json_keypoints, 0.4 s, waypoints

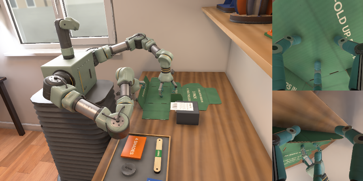R 372 78 81, 8 66 -75, -14 75 64, 84, tips 0 -51 147, 43 25 147, -43 25 147. L 544 198 17, -1 0 -100, 100 0 -1, 81, tips 0 48 147, 42 -25 147, -42 -24 146. Base. Camera 596 -934 622, -19 87 -46, 98 18 -7
{"right": {"points": [362.6, -0.6, 171.0, 379.1, 38.7, 47.3, 364.8, 117.4, 114.5], "thumb": [0.0, -50.5, 146.6], "index": [43.3, 25.2, 146.6], "middle": [-43.3, 25.2, 146.6]}, "left": {"points": [544.4, 197.5, 137.3, 593.9, 197.7, 17.0, 493.4, 197.7, 17.6], "thumb": [0.0, 48.2, 146.6], "index": [41.9, -24.5, 146.5], "middle": [-41.9, -23.8, 146.3]}, "base": [0.0, 0.0, 0.000]}

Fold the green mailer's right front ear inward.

{"right": {"points": [374.4, -28.2, 169.3, 382.0, 10.8, 44.5, 376.3, 90.1, 113.1], "thumb": [0.0, -50.4, 146.6], "index": [43.6, 25.3, 146.7], "middle": [-43.6, 25.3, 146.7]}, "left": {"points": [539.3, 198.0, 119.6, 590.3, 197.8, 0.1, 490.3, 198.0, -0.8], "thumb": [0.0, 47.9, 146.1], "index": [34.2, -23.6, 147.8], "middle": [-42.8, -31.9, 148.1]}, "base": [0.4, 0.7, 0.000]}
